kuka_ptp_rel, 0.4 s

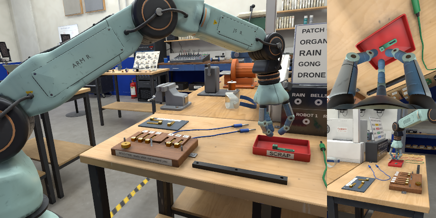R joints 43 47 55 3 63 111, 476 -474 63, 4 -13 -99, -90 -44 2, 21, tips 0 -18 146, 16 9 146, -16 9 146. Torso joints 226. Base. Camera -289 -466 332, 88 41 -25, 41 -91 -6

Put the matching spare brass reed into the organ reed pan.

PTP_REL {A1 -5.09, A2 -19.11, A3 34.62, A4 -1.43, A5 -39.07, A6 6.15}
GRIP(22.5)
SET_middle({middle_x -0.8, middle_y 0.5, middle_z 1.0})
